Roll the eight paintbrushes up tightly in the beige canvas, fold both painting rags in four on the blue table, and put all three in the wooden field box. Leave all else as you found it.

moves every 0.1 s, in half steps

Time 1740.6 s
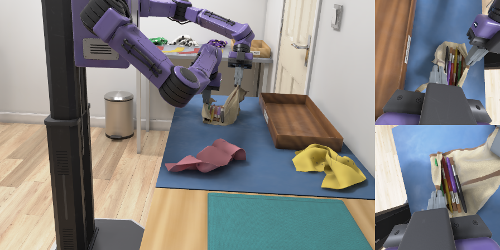C519 R521603623503586550599506485002e496563515 L551590631490583445401497514002e492525711

R504496499 L483486502497500497500
L483486502497500497500
R504496499503500500500 L484486503497500497500
R503496500 L483486504499500496500
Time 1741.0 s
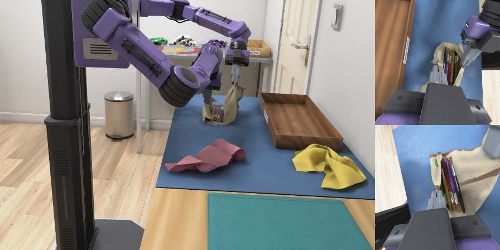C519 R522603623503586551599506485002e496563515 L548587631491582444401499514002e489524713

R503496500 L483486504499500496500
R502496499 L481488503499500496500
R502496499503500500500 L483488502497500497500
L483490502497500497500
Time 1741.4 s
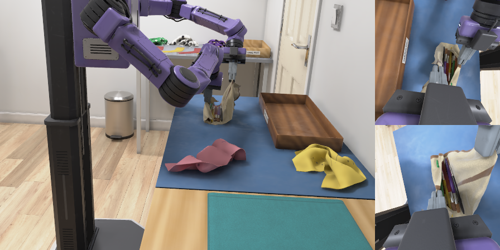C519 R522602623503585553599506485002e495562515 L545585632494582443401502514002e486523716

R503498500 L486490502
hold
L496496501
hold
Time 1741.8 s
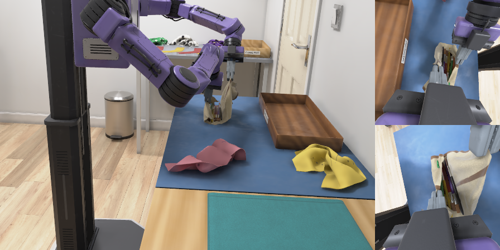C519 R523602623503585553599506485002e495562515 L544584632494582443401503514002e485522717

hold
hold
hold
hold
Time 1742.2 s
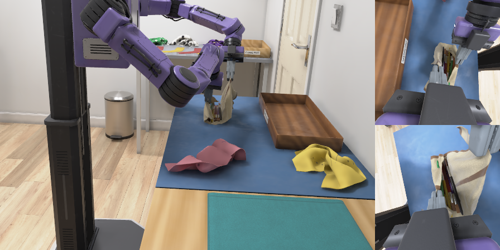C519 R523602623503585553599506485002e495562515 L544584632494582443401503514002e485522718

hold
hold
hold
hold
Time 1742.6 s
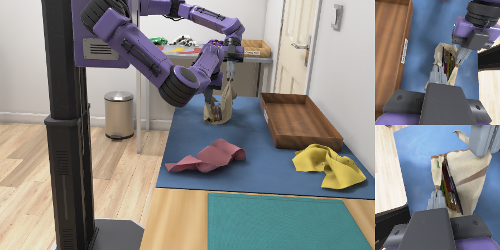C519 R523602623503585553599506485002e495562515 L544584632494582443401503514002e485522718

hold
hold
hold
L497498500
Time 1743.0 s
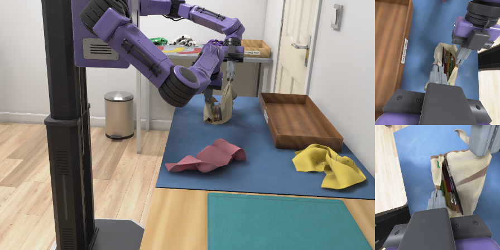C519 R523602623503585553599506485002e495562515 L544584632494582443401503514002e485522717

R502498499 L494498500499500498500
L491496502
R504496499 L489496502
R504496499 L487494503500500497500
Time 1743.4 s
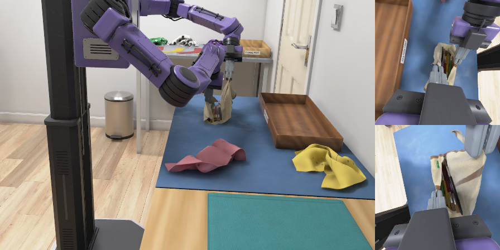C519 R523601623503585553599506485002e496562514 L542583632495582442401503514002e483522718

R504494499 L486494502
R504494499 L486494502e487506509
R504496499 L486494502
R504496499502500499500 L484496503500500497500
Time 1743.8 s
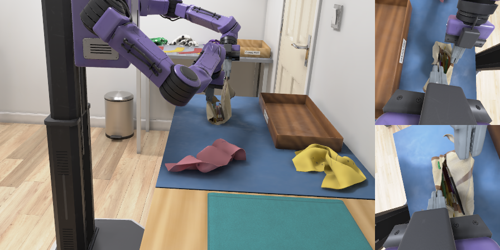C519 R524601623503585553599506485002e496562514 L540582633496582443401505514002e481523720

R504496499503500500500 L486496502
R504496499 L486496502
R504496499503500500500e496506498 L486496502
R504498499 L489496502499502498500
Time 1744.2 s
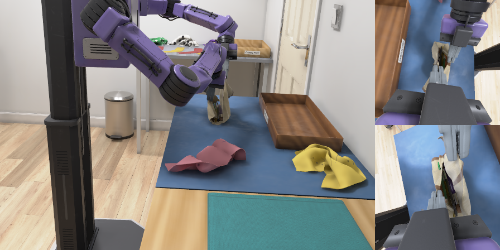C519 R525600623503584554599506485002e496562514 L537582633497582443401506514002e479522721

L491498502
R502498499
hold
hold
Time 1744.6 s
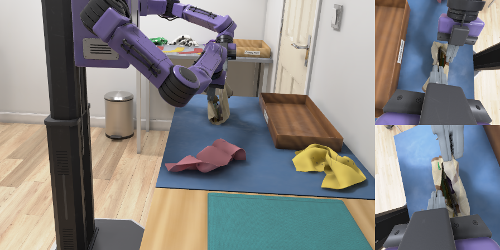C519 R525600623503584554599506485002e495562514 L537582633497582442401506514002e478523722

hold
hold
hold
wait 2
R502498499
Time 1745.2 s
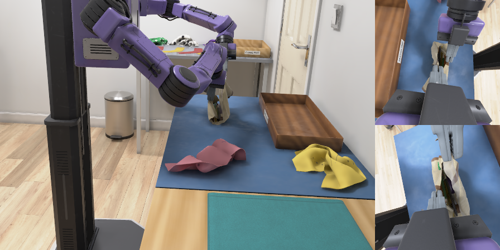C519 R525600623503584554599506485002e495562514 L537582633497582442401506514002e478523722

R503498500 L502500499500498500500
R508496501502498499500 L507502499
R513494499 L511504498501498502500
R517492498500496497500 L517506498501498502500
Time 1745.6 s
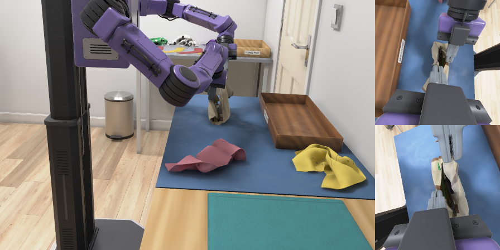C519 R526599623503584555599506486002e496562514 L538582633497582442401506514002e479523721

R520492499 L521506497500496503500
R521496497499496498500 L524506497500496503500
R523498499500496500500 L526508499501496504500
R523500499500496500500e505500509 L526508499501496504500
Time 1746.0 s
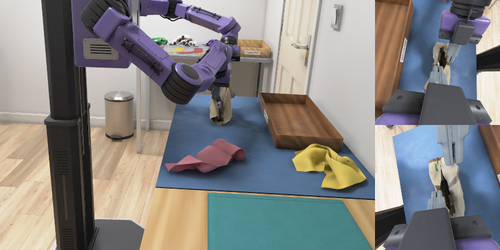C519 R530599622502584554599505488002e497560515 L541583633496582443401504512002e482523720

R523500499498496501500e505500512 L526508499501496507500
R520502499498496501500 L524508497501496507500
R520504499498496501500 L524508497501496507500
R518506500498496501500 L524508497500496506500
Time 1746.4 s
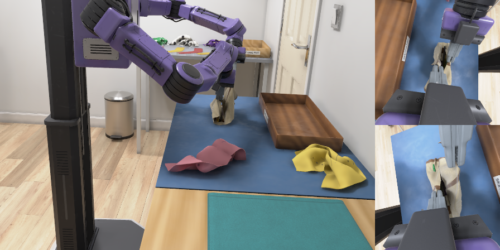C519 R534599622500584554599506490002e498560517 L546585633494582443400499509002e485523717

R518506500500496503500 L526508499500496506500
R520508499498496504500 L524510500500496506500
R519508497498496504500 L524510500501496507500
R519510497497496505500 L523512499501496507500
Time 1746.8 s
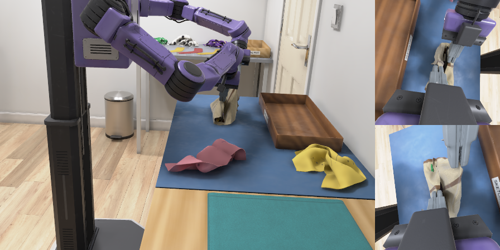C519 R537600622497585553599508493002e499559519 L550586633492582443400496507002e489524714

R519512497497496505500 L523512499
R520516499497496505500 L523514499501496504500
R518518500497498505500 L523514499501496504500
R516518500497498505500e503504521 L521514497501496504500
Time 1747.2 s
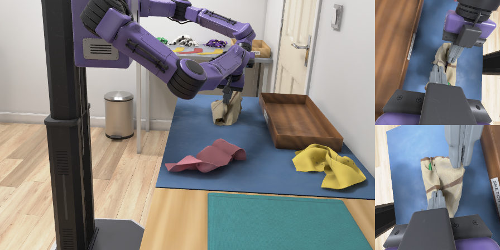C519 R540603622493586551599511495002e501559522 L554589633491582443400492505002e492525711

R516518500497498505500 L521514497501498504500
R514518498497498505500 L520514499
R513520499495500507500 L518514500500500503500
R510518499495500507500 L517512501
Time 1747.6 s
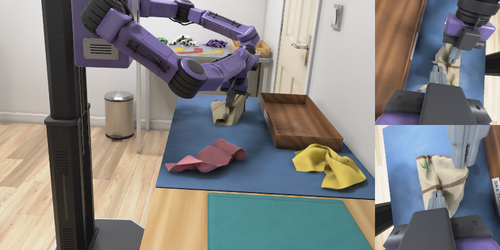C519 R543606622490586550599514495002e501559525 L557591632489581443401490504002e495526708

R509516498 L514510498
R506512500498500504500 L510506499
R504508499 L507504499
hold
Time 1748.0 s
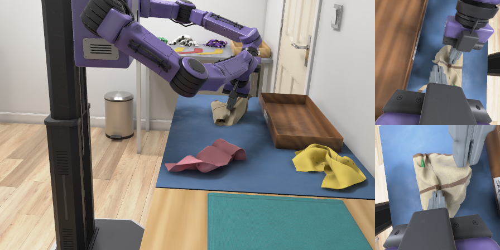C519 R544608622487587548598517495002e502559527 L559592632489581443401490504002e496527706

hold
R500500500
hold
hold
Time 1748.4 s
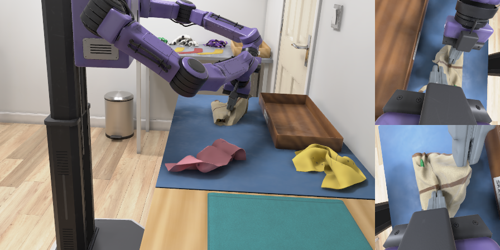C519 R544609622487587548598517495002e502559527 L560593632489581443401490505002e496527706

hold
hold
hold
hold
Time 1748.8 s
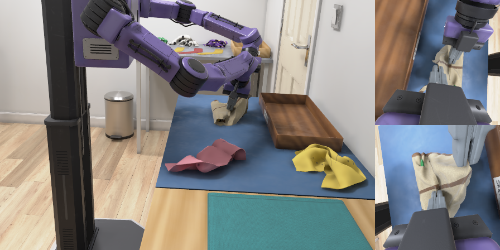C519 R544609622487587548598517495002e502559527 L560593632489581443401490505002e496527706

hold
hold
R500502500500498503500 L502502499500500503500
R502502499497498505500 L503504500
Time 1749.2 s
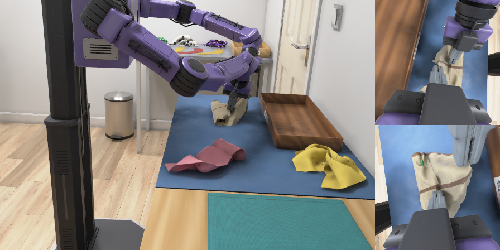C519 R544609622487587548598518496002e502559527 L560593632489581443401489505002e496527706

R503506500497498508500 L504506499
R506508500496500514500 L507508499
R504512502495500515500 L510508499
R503510500496498517500 L510508499500500503500
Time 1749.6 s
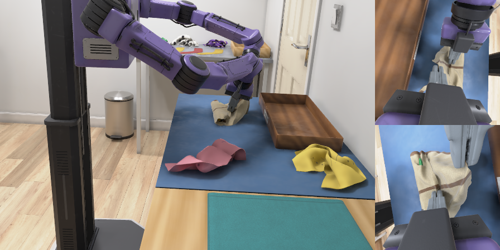C519 R545610622481587546597524495002e503557531 L561594632488581443401489505002e497527704

R502510499496498517500 L510508499
R502510499496498517500 L509510498
R502510499493498517500 L508510501501500502500
R500510500493498517500 L507510499
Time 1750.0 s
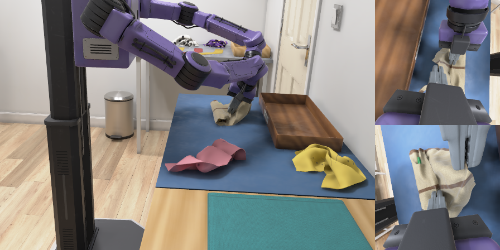C519 R545612622471586542594534496002e504556536 L563596632487581443401487505002e499528702

R500510500495498515497 L508508501501500502500
R500510500496498517500 L507508499
R500508500498498513500 L507506499500498503500
R500506500498498510505
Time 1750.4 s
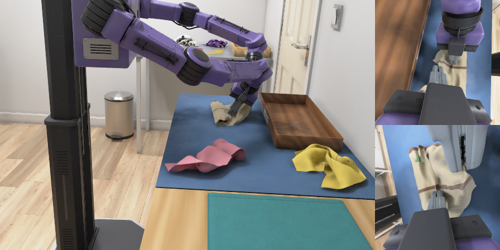C519 R545614622463584540591542496002e505554543 L564597632486581443401486504002e500529701

L502502499
L500502500500500500500
L500500500
hold
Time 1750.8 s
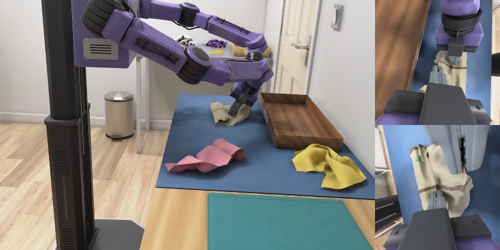C519 R545614622461583539590543496002e505554545 L564597632486581443401486504002e500529700

hold
hold
L500500500
hold
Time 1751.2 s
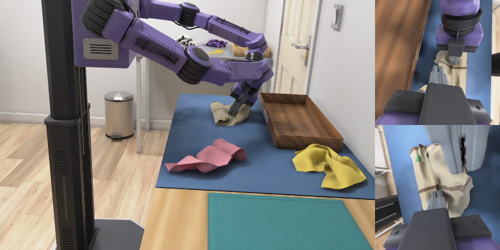C519 R545614622462583539590543496002e505554544 L564597632486581443401486504002e500529700

hold
hold
R500502500498500501500 L501502502
R499504498498500504500 L505506503497500500500
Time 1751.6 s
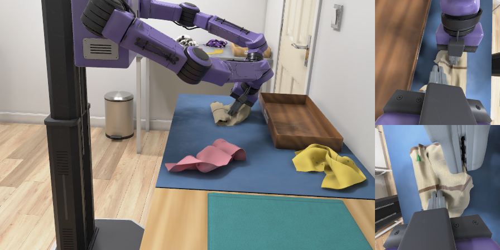C519 R545614622461583539590544496002e505554545 L564597632486581443401486504002e500529700

R497506500495498507500 L507510505496500501500
R497508500495498507500 L508512506493498501500
R498508501492496507500 L510514505e499520496
R498506501492496507500 L510514505494498500500
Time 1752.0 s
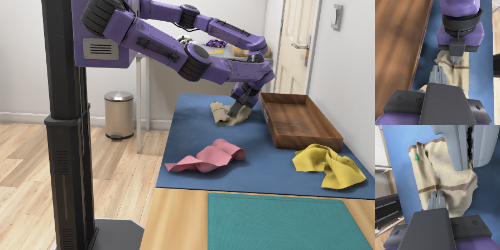C519 R545615622458583537588547496002e505552549 L565599633486579440401485504002e500531699

R497504500494496505500 L508512503
R496504498495498507510 L507510502497500500500
R499502498498498504507
R502500499 L502504499
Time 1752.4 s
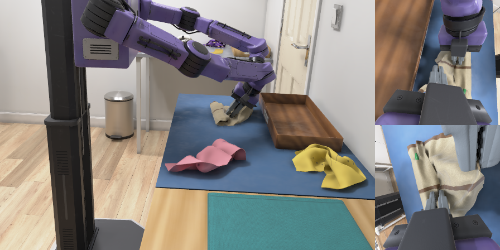C519 R544616622454582533587550496008e505551554 L567601633486578439401486504002e500534698

R503500500
R503498500500500500503
R507494496
R512490492502502499500
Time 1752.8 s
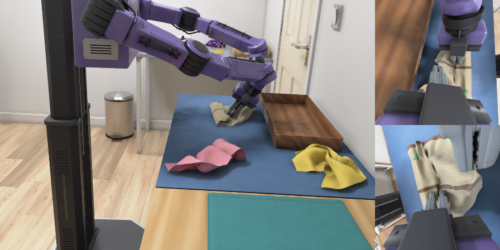C519 R545616622454582533587550496011e505550555 L567601633486578439401486504002e500534698

R519482486507504496500
R524474479511506491503e504516441
R520468474511506485500e503522421
R513466473508506482500
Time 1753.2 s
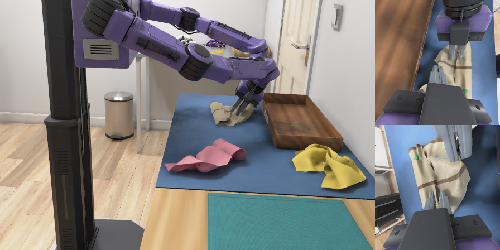C519 R549611618460583539589545496014e506552547 L567601633486578439401486504002e500534698

R506464471506504479500
R502466469504502478504
R499468469502500477500
R498470470500500479500
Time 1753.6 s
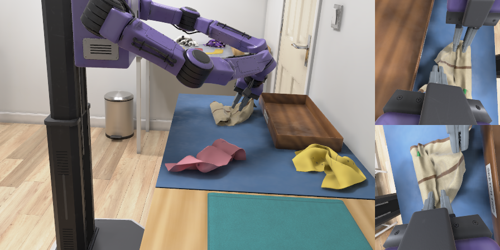C519 R549606613472587541594533496018e505553533 L567601633486578439401486504002e500534698

R498472470497500479500
R497472469496500480503
R497472469496498480500
R497476469496498480500e490498455
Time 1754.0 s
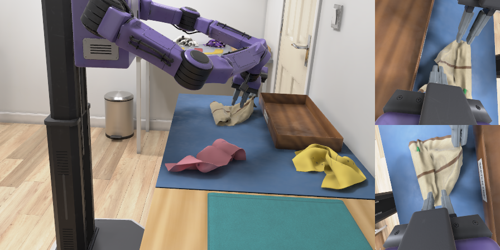C519 R549601608483590539598521495021e505552523 L567601633486578439401486504002e500534698

R499482474497498484500
R498488483498500489500
R499492490
hold
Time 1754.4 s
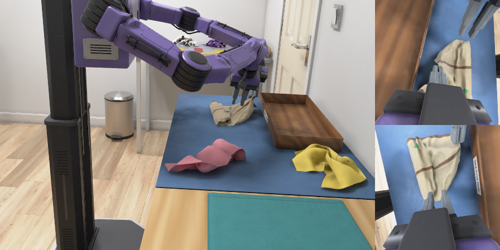C519 R549599605489592538599514495021e503552518 L567601633486578439401486504002e500534698

hold
hold
R500500497 L497496500
R500498494500500497503 L494492500
R502496490502500496500 L490486501502500499500
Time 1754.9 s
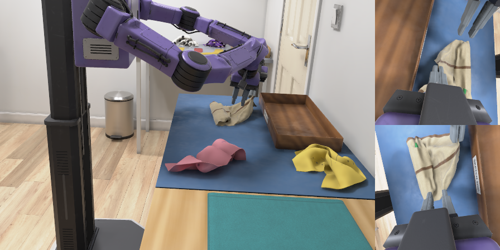C519 R549599604490592538599513495024e503552517 L566601634486578439401486504002e500533699

R504494486503500495500 L485480498503500497500
R506494482503500495500 L479474497505500496500
R506494479505500493500 L475472498503502495500
R506496479505500493500 L473472500503502495500
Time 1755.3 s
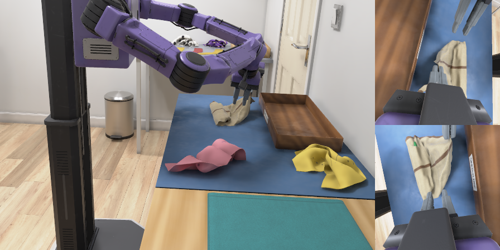C519 R550597601493591541599510495024e502552514 L563597633488580441401488504002e498530703

R507500481506500492500 L470474499503502495500
R508502482506500492500 L469474501503500495500
R508504482508502493503e484514482 L467476499502500496500
R508504482508500493500 L466478500500500494500
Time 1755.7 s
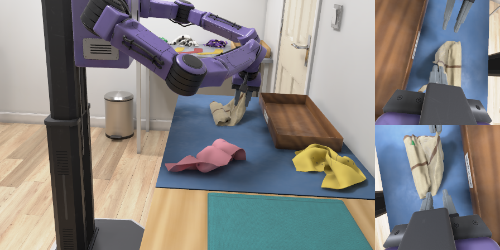C519 R551598598497590544600506495027e500553510 L558592633491581442400492504002e494527708

R508506485508500493500 L466482500500500494500
R509506486508500493500 L463484500500500494500
R508506488506500495500 L465484499500500494500
R506506489507500496500 L462486499500500494500
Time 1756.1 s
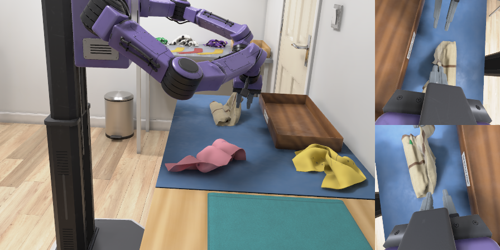C519 R553599596500588548600503496027e497555507 L552589633494582442400495504002e490525713

R505504490509500495500 L463488500500502494500e470500526
R505504493509502495500 L465490499500500494500e473500524
R503504495507500496500 L467492499
R505504496506500498500 L473496500500500497500
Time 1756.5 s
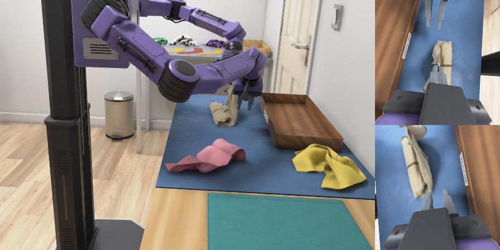C519 R553600595502585552600500496027e495556505 L546588633497582443400498504002e485524717

L482496500
hold
hold
hold
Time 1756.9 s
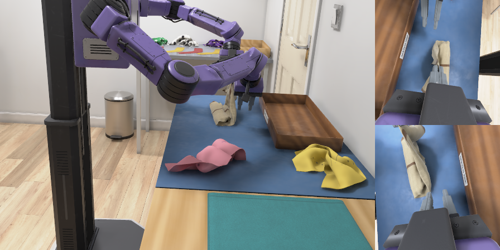C519 R554600595502585553600500496027e495557505 L544588633497582443400499504002e484524718

L500500500499500498500
hold
hold
hold
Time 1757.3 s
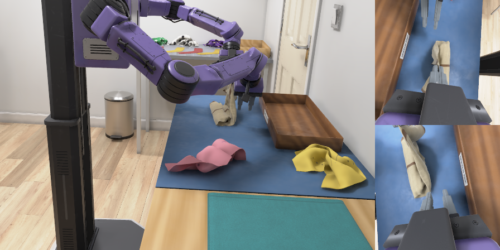C519 R554600595502585553600500496027e495557505 L544588633497582442400499504002e484524718

hold
hold
hold
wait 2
R501502504500498497500
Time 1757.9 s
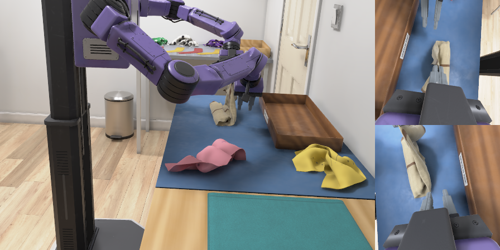C519 R554600595502585553600500496027e495557505 L544588633497582442400499504002e484524718

R505504509498492494500
R510508518495486491500
R513510524492482491500
R514512528491478489500e519502540
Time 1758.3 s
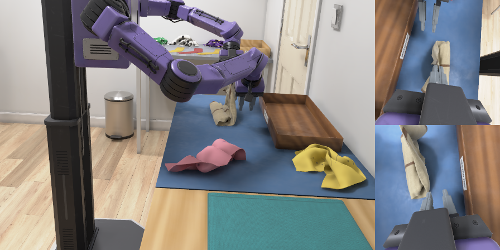C519 R556601598502586551600496504027e496557508 L544588633497582442400499504002e484524718

R515512529489478488500e518502542
R516510528491476487500e518502542
R515510529491478487500
R515510529491478487500
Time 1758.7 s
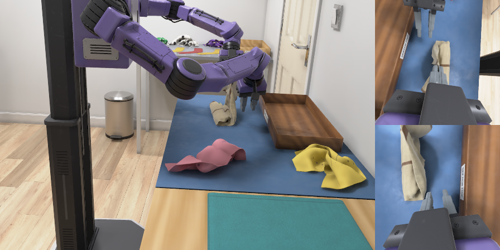C519 R558603603502589546598489518027e500557515 L544588633497582442400499504002e484524718

R515510529492478488500
R514510522494480490500
R510508518493486492500
R506504510496492495500
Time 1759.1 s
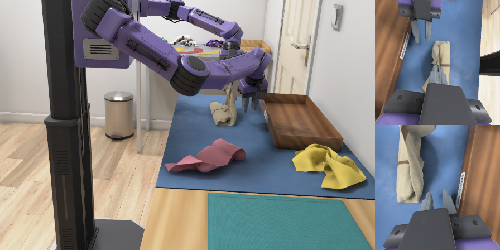C519 R560605606502590543595485528027e502556521 L544588633497582442400499504002e484524718

hold
hold
hold
R502500506499500498496
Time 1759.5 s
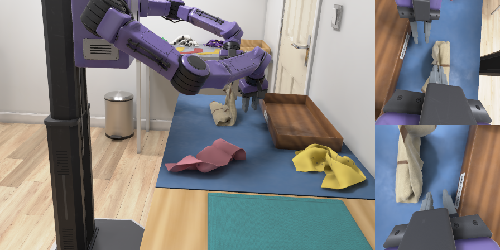C519 R561605607502591542594484530027e503556522 L544588633497582442400499504002e484524718

R506502513497500500500
R510504523494500500496
R512506526493500501500e509496540
R511504528493500501496
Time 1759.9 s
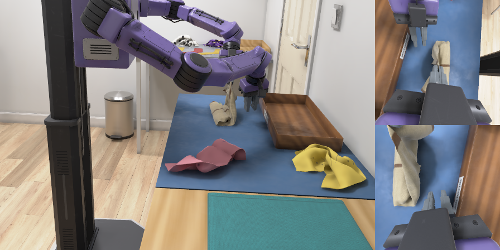C519 R562606611502592540594485530015e504555526 L544588633497582442400499504002e484524718

R511504522494500500500
R506502513496500498497
hold
hold
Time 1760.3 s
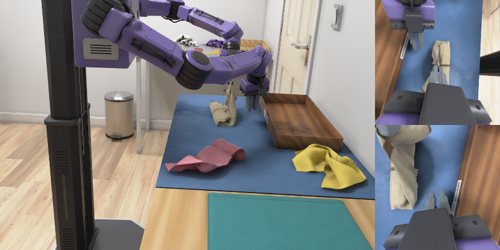C519 R563606613502593537594485531012e505554531 L544588633497582442400499504002e484524718

hold
L497500500502500499500
L496500501
R498498501 L490500501502500496500
R498498501501502502500 L484498500500500494500
